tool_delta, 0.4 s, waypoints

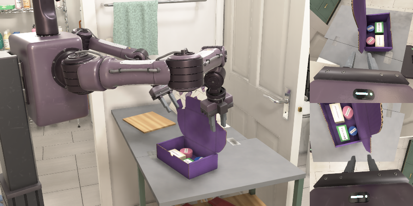R 216 501 1202, 11 97 23, 89 -20 42, 36. L 62 530 1505, 47 77 -43, -82 22 -52, 36. Base. Camera 716, -1 32 95, 100 4 0

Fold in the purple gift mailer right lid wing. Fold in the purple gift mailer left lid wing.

R516528500501500486500 L500500500500500500500 B500500500
